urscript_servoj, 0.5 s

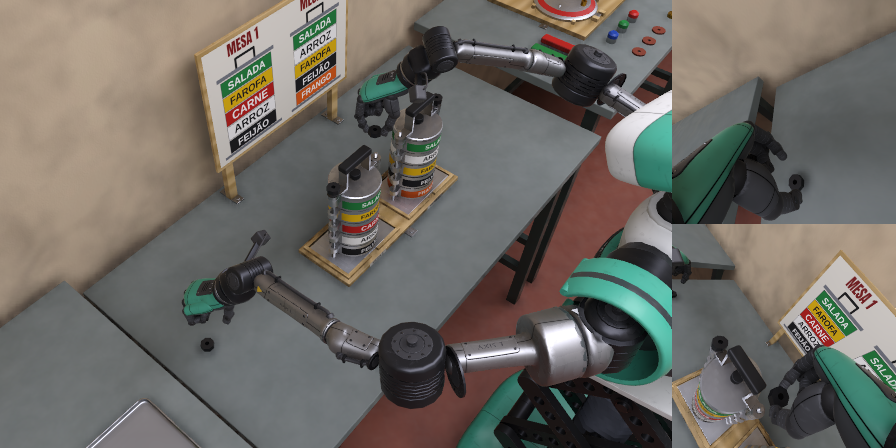R joints 105 13 -73 71 70 -78 33, 616 47 309, -1 1 -100, 91 42 0, 10, tips 15 29 124, 15 64 125, 7 45 63, -11 42 56, -22 42 51. L joints 97 55 -100 59 74 -48 37, 671 482 89, 0 -1 -100, -91 -40 0, 26, tips 15 -18 125, 15 -75 125, 6 -44 74, -10 -40 66, -21 -39 59. Torso joints 219. Base. Camera 36 869 1201, 41 -50 -76, -77 -64 0
servoj([1.8338, 0.2324, -1.2726, 1.2397, 1.2256, -1.3610, 0.5730]) # right
rq_move(227) # right
set_thumb([0.015, 0.029, 0.124]) # right
set_index([0.015, 0.064, 0.125]) # right
set_middle([0.007, 0.045, 0.063]) # right
set_ring([-0.011, 0.042, 0.056]) # right
set_little([-0.022, 0.042, 0.051]) # right
servoj([1.6920, 0.9629, -1.7492, 1.0285, 1.2879, -0.8299, 0.6524]) # left
rq_move(186) # left
set_thumb([0.015, -0.018, 0.125]) # left
set_index([0.015, -0.075, 0.125]) # left
set_middle([0.006, -0.044, 0.074]) # left
set_ring([-0.010, -0.040, 0.066]) # left
set_little([-0.021, -0.039, 0.059]) # left
set_torso([0.219])
set_base([0.000, 0.000, 0.0000])

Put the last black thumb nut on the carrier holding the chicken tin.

servoj([1.7912, 0.2618, -1.2939, 1.2465, 1.1867, -1.3254, 0.5959]) # right
rq_move(255) # right
set_thumb([0.016, 0.045, 0.120]) # right
set_index([0.017, 0.049, 0.120]) # right
set_ring([-0.011, 0.043, 0.056]) # right
servoj([1.6291, 0.8916, -1.7576, 0.8614, 1.2965, -0.7778, 0.6810]) # left
rq_move(185) # left
set_thumb([0.015, -0.019, 0.125]) # left
set_little([-0.021, -0.039, 0.060]) # left
set_torso([0.218])
set_base([0.000, 0.000, -0.0001])
